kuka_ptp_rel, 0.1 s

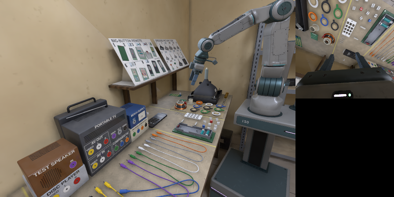R joints -5 -2 -58 118 -14 47 7, 282 -364 270, 6 -32 -94, 79 60 -16, 69. Torso joints 432. Base. Camera 1077 56 479, -64 -69 -33, -71 70 -9

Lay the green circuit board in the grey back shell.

PTP_REL {A1 -0.03, A2 -0.12, A3 0.09, A4 0.04, A5 -0.17, A6 0.06, A7 0.20}
SET_base({forward -10.6, left 0.0, turn_left -0.28})
